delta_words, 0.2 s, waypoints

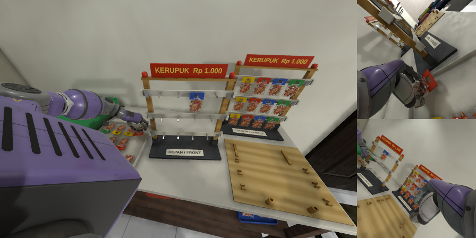R 524 231 134, -11 91 41, -25 -42 87, 30, tips 15 24 124, 21 69 125, 3 69 125, -12 70 121. L -232 485 528, 7 97 23, -99 10 -8, 47, tips 15 -16 124, 23 -78 126, 6 -78 126, -10 -41 61. Base. Head 42 38. Camera 1274, 0 62 79, 100 0 0

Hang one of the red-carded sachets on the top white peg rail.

R right 0 tipaway 0 open 1t500499500i500502500m500500500r499500501 L left 6 up 9 near 15 tipnear 1 ccw 7 tipright 2 close 15t500497500i501501500m500502500r500500501 B500500500
